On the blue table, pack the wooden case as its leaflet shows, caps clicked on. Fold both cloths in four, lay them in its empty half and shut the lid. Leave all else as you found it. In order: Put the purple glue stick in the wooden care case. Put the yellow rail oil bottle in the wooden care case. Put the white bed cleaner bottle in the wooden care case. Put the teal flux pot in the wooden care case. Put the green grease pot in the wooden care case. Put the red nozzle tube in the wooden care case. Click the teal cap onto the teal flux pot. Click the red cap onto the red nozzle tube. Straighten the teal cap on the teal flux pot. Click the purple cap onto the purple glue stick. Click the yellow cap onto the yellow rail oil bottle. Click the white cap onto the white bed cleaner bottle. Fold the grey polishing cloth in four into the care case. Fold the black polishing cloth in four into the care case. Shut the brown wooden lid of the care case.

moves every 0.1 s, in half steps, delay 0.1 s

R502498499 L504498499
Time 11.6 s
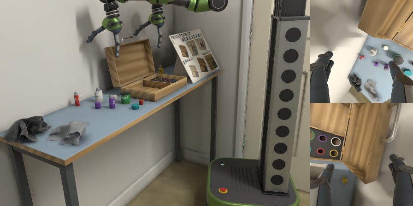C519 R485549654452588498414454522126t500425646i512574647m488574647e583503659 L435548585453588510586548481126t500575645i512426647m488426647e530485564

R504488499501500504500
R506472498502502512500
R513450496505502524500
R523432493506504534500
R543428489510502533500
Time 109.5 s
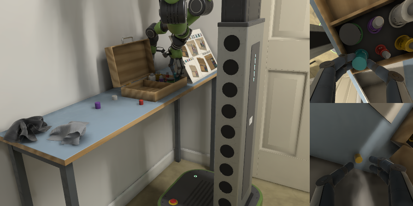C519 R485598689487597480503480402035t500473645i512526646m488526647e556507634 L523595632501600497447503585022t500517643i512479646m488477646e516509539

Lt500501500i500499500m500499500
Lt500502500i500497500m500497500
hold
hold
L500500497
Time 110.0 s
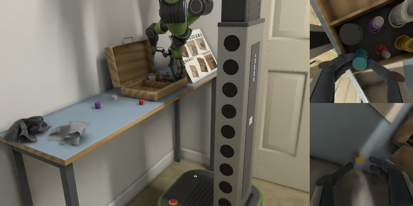C519 R485598689487597480503480402035t500473645i512526646m488526647e556507634 L523595632501600497447503585028t500521644i512477646m488474646e516509539

hold
L500488497m500501500
L502468496
L497448490500498500500
L490434477502494499500
L475442454501488502500
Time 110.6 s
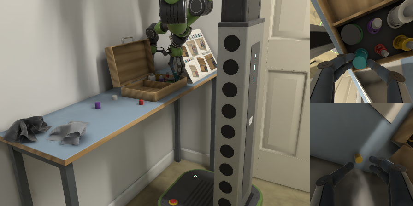C519 R485598689487597480503480402035t500473645i512526646m488526647e556507634 L523591631501600497447503585028t500521644i512476646m488474646e515509537

L457458427501480502500t500500499
L445480406501474502500
L438492393501472502500
L436496390501470502500
L435498389502470503500t500502501i500499500
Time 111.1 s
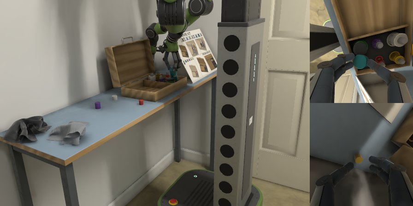C519 R485598689487597480503480402035t500473645i512526646m488526647e556507634 L515584619501600498437502578028t500521643i512476646m488475646e513509523

L435500389502468503500t500504502
L435500389502468503500t500505502m500499500
L435502389501468502500i500499500
L433506390501466502500
L432512391500464503500
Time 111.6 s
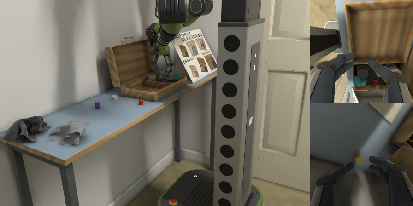C519 R485598689487597480503480402035t500473645i512526646m488526647e556507634 L502584598501600500423500563033t500525645i512475646m488474646e513506503

L431516394500462503500t500501500
L430518395500462503500
L431520397500462500500
L431520397500462500500
L431522397498460501500
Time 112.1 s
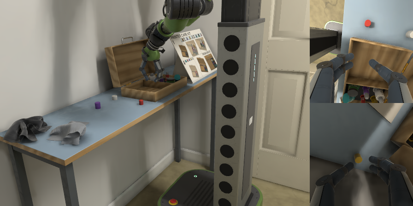C519 R485598689487597480503480402035t500473645i512526646m488526647e556507634 L488587578500600500410500543035t500527645i512474646m488474646e521502491

L438532406498464501500
L450550422500470503500
L466568446500480503500
L480582467
L491580485
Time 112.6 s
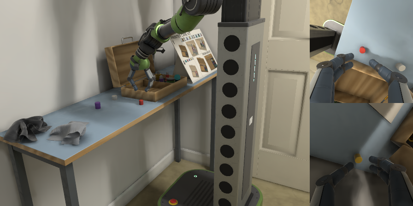C519 R485598689487597480503480402035t500473645i512526646m488526647e556507634 L477594561500600500402500522035t500527645i512474646m488474646e536500493

L498570494
L500550497500500500500
L502532499
hold
hold
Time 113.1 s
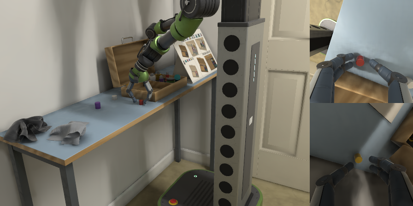C519 R485598689487597480503480402035t500473645i512526646m488526647e556507634 L476607560500600500402500520035t500527645i512474646m488474646e535502498

hold
hold
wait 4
L503498500
hold
hold
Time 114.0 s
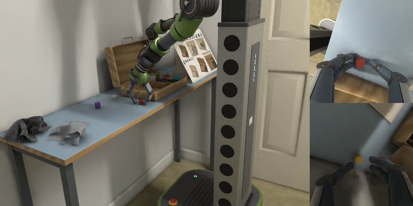C519 R485598689487597480503480402035t500473645i512526646m488526647e556507634 L476607560500600500402500520035t500527645i512474646m488474646e534502498

hold
Lt500497500i500503500m500504500
L502500499i500504500m500505500
Lt500496500i500504500
Lt500496500i500504500m500505500
Li500504500m500505500
Lt500497500i500504500
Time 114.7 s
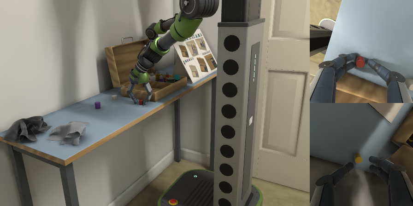C519 R485598689487597480503480402035t500473645i512526646m488526647e556507634 L476607560500600500402500520026t500523645i512479646m488479646e534502498

Lt500497500i500504500m500505500
Lt500497500i500504500m500505500
Lt500497500i500504500
Lt500497500i500504500m500505500
Lt500497500i500504500m500505500
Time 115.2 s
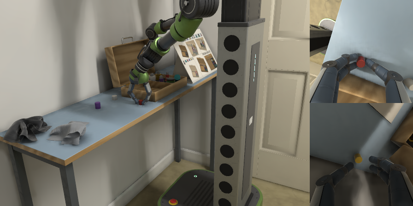C519 R485598689487597480503480402035t500473645i512526646m488526647e556507634 L476607560500600500402500520016t500518645i512484646m488486646e534502498

Lt500501501i500504501m500501500
Li500504501m500499500
Li500505500
Li500506500
Lt500494498i500504498m500505498
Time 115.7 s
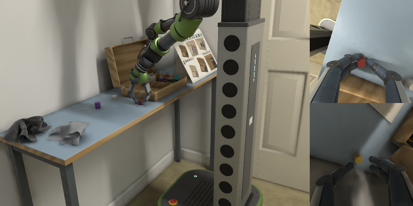C519 R485598689487597480503480402035t500473645i512526646m488526647e556507634 L476607560500600500402500520013t500518646i512489647m488487647e534502498

Lt500486495i500508496m500511496
Lt500485494i500509495m500511496
Lt500484493i500512494m500512495
Lt500483492i500514493m500514494
Lt500482491i500515492m500516493
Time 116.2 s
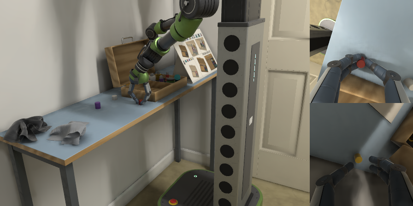C519 R485598689487597480503480402035t500473645i512526646m488526647e556507634 L476607560500600500402500520008t500515645i512491646m488488646e534502498

Li500515493
Lt500483492
hold
hold
L503480500
L504458502
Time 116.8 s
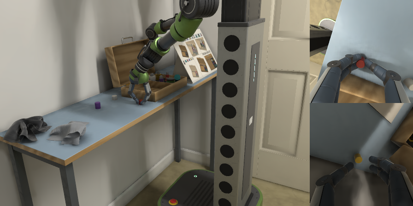C519 R485598689487597480503480402035t500473645i512526646m488526647e556507634 L476607560500600500402500520007t500514644i512491646m488488646e534502498

L507430510
L512414519500502500500
L518410539500508500500
L527416558500516500500
L533424576500522500500t500481491i500517491m500519491
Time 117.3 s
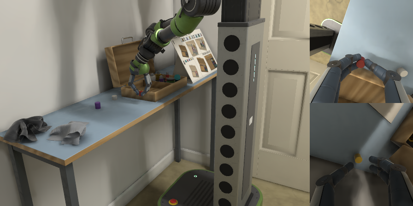C519 R485598689487597480503480402035t500473645i512526646m488526647e556507634 L477596562500600500402500521007t500514644i512491646m488488646e534500493

L537432585500526500500t500482492i500517492m500518492
L541444592499528498500t500484493i500515493m500517493
L544456597499528498500
L546472603499530496500
L549484606499532496500
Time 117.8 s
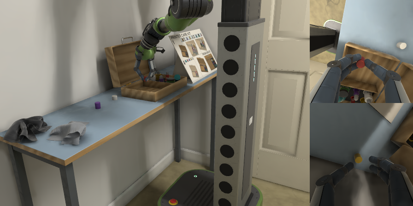C519 R485598689487597480503480402035t500473645i512526646m488526647e556507634 L483583578499600500407500536007t500514644i512491646m488489646e524502493

L548492609499534496500
L550496611499534496500
L550498611498534497500
L551498609498534497500
L550500608498534497500
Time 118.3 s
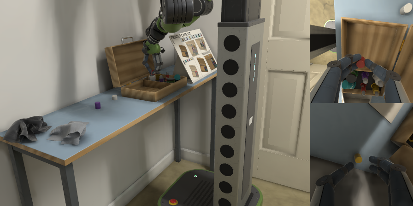C519 R485598689487597480503480402035t500473645i512526646m488526647e556507634 L492582599502600498417502555007t500514644i512491646m488489646e516507506

L550498608499534496500
L548498609499534496500
L548498609499532496500
L548498609499532496500
L549500606499532496500
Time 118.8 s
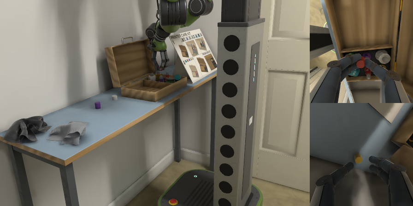C519 R485598689487597480503480402035t500473645i512526646m488526647e556507634 L502582620503600496431505572007t500514644i512491646m488489646e514509524

L544502597500530497500t500481492i500517492m500519491
L538508582500526497500t500479490i500519491m500521489
L524518555500518497500t500476488i500521489m500523487
L515524529t500481492i500517492m500519491
L506524511t500484493i500514493m500516492
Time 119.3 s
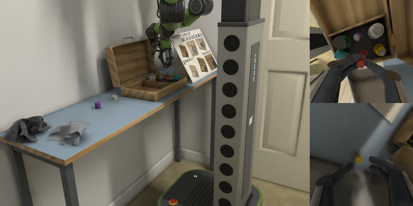C519 R485598689487597480503480402035t500473645i512526646m488526647e556507634 L509583638504600494446507584006t500514644i512492646m488489646e514508541

hold
L502508499
hold
hold
hold
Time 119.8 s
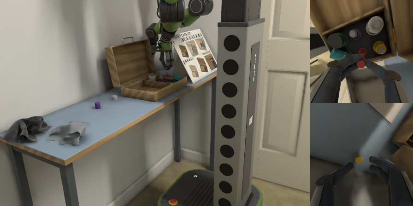C519 R485598689487597480503480402035t500473645i512526646m488526647e556507634 L510586639505600494448507585007t500515644i512492646m488489646e514508544

L499502496
L501506494
L501512494
L501516494
L500518497
L500518497
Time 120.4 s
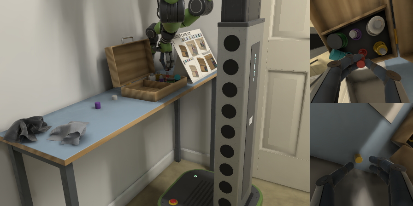C519 R485598689487597480503480402035t500473645i512526646m488526647e556507634 L510588639505600494448507585006t500515644i512492646m488489646e514508544

L500516497
L500514497
L500514497
L502514499
L502512499t500481491i500518491m500516492
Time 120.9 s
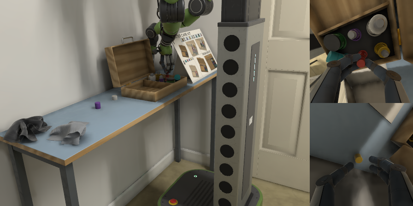C519 R485598689487597480503480402035t500473645i512526646m488526647e556507634 L510591639505600494448507585007t500515644i512491646m488491645e514508545

L502512499t500478489i500520490m500518491
L500512497t500476488i500522489m500520490
L500514497
L500514497
L499514496
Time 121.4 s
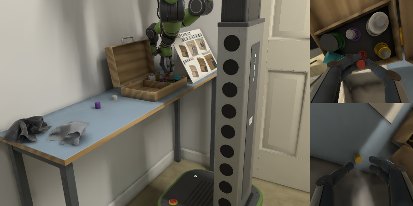C519 R485598689487597480503480402035t500473645i512526646m488526647e556507634 L510593639505600495448507585006t500515644i512491646m488491645e514508546

L501514494
hold
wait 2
L500518490
L500522487
L501524484
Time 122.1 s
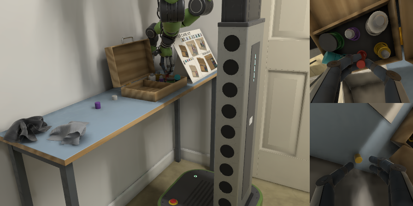C519 R485598689487597480503480402035t500473645i512526646m488526647e556507634 L510593640505600495448507585006t500514644i512492645m488491645e514508546

L501526484498500501500t500475486m500519491
hold
L499528486
hold
hold
hold
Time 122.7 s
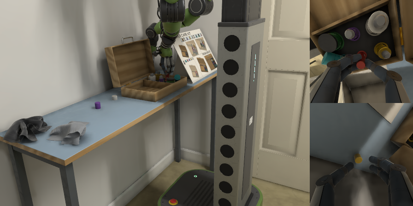C519 R485598689487597480503480402035t500473645i512526646m488526647e556507634 L510594639504600496448506585006t500514643i512492645m488490645e514508546

L500518487
L500510490
L501502492
L501494494
L501490494
L502488496
L502486499
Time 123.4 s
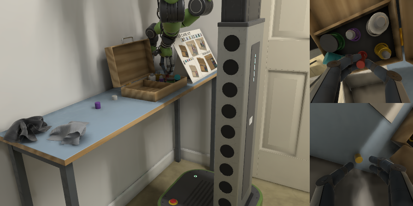C519 R485598689487597480503480402035t500473645i512526646m488526647e556507634 L510593639504600494448507585006t500514643i512491646m488490645e514508545

L502488499
hold
hold
hold
L500502497
L500506497
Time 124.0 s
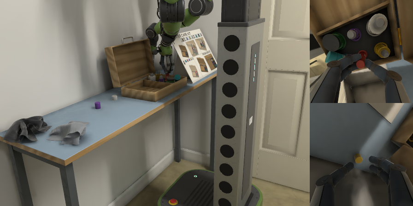C519 R485598689487597480503480402035t500473645i512526646m488526647e556507634 L510592639504600494448507585006t500514643i512491646m488490645e514508545

L500508497
L500508497
hold
hold
hold
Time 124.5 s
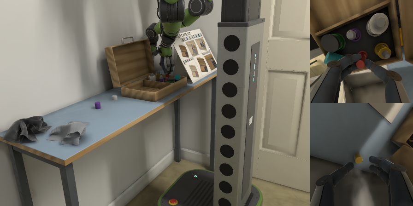C519 R485598689487597480503480402035t500473645i512526646m488526647e556507634 L510593639504600494448507585006t500514643i512491646m488490645e514508545

hold
L502500499t500487495i500511495m500511496
Lt500500499i500501500m500501500
Lt500501500i500499500m500499500
Lt500502500i500497500m500497500
Lt500502500i500496500m500496500
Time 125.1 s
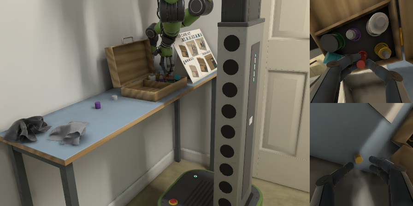C519 R485598689487597480503480402035t500473645i512526646m488526647e556507634 L510593639504600494448507585010t500517643i512490646m488488646e514508546

Lt500509501i500487500m500489500
Lt500512501i500483500m500485500
Lt500509501i500488500m500489500
Lt500503501m500495501
Li500499500
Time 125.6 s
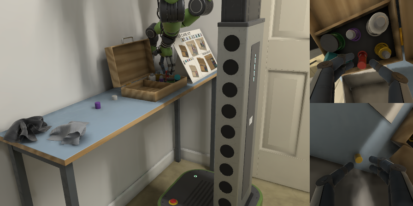C519 R485598689487597480503480402035t500473645i512526646m488526647e556507634 L510593639504600494448507585036t500528645i512474646m488474646e514508546

hold
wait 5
L500486497
L500472497
L502454496
L507444492
